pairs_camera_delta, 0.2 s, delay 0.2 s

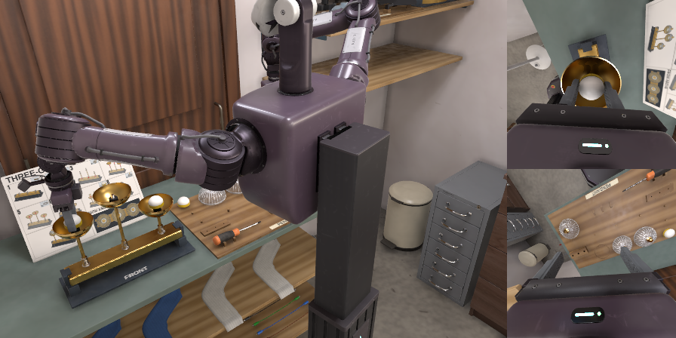R 97 -206 1511, 11 88 47, -95 23 -21, 110. L -516 151 1194, 4 87 49, -28 -46 84, 46. Base. Camera 933, -4 -87 -49

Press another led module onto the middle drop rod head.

R: position x=+0 y=+0 z=+0 | L: position x=+1 y=+0 z=+0 grip=+12 | base forward=+0 left=+0 turn_left=+0.0
